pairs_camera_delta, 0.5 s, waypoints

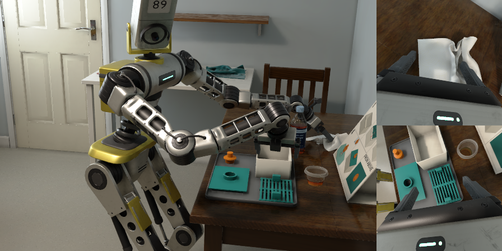R 288 86 1556, 16 56 81, 96 10 -25, 110. L 605 39 2139, 68 63 37, 21 32 -93, 110. Base. Camera 736, 1 -95 -32

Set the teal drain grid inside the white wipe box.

R: position x=+0 y=+0 z=+0 | L: position x=+7 y=+10 z=+5 grip=+1 | base forward=+0 left=+0 turn_left=+0.0
